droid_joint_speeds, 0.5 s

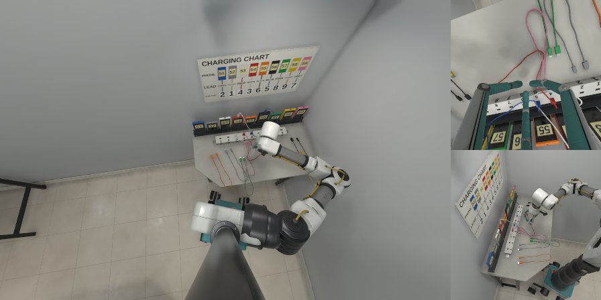R joints 57 44 -69 133 61 -101 15, 472 -119 111, 17 1 -99, 42 90 8, 18, tips 0 -15 199, 14 8 200, -13 8 199. Torso joints 430. Base. Camera 37 4 1080, 35 8 -93, 20 -98 0

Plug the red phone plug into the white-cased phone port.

[-0.16, 0.11, 0.20, -0.37, -0.01, 0.00, 0.89, 0.89, 0.000, 0.000, 0.000, 0.000, 0.000, 0.000, 0.000, 0.000, 0.000, 0.000, 0.000, 0.000, 0.000]
